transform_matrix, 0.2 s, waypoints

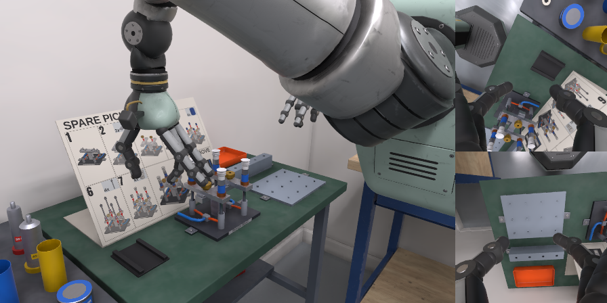R 421 -270 225, 1 0 -100, -2 100 0, 59, tips 0 -39 144, 23 103 129, 0 37 146, -23 103 129. L 423 271 223, 1 1 -100, 90 44 1, 50, tips 0 35 145, 23 -99 133, 0 -33 147, -23 -96 135. Base. Camera -47 613 463, 62 -71 -33, -75 -66 2
right matrix: -1.000 -0.019 0.007 0.421 -0.019 1.000 0.002 -0.270 -0.007 0.002 -1.000 0.225; gripper: 0.059; thumb: 0.000 -0.039 0.144; index: 0.023 0.103 0.129; middle: 0.000 0.037 0.146; ring: -0.023 0.103 0.129
left matrix: -0.439 0.899 0.011 0.423 0.899 0.439 0.005 0.271 0.000 0.012 -1.000 0.223; gripper: 0.050; thumb: 0.000 0.035 0.145; index: 0.023 -0.099 0.133; middle: 0.000 -0.033 0.147; ring: -0.023 -0.096 0.135
base: 0.000 0.000 0.000

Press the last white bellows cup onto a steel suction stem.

done
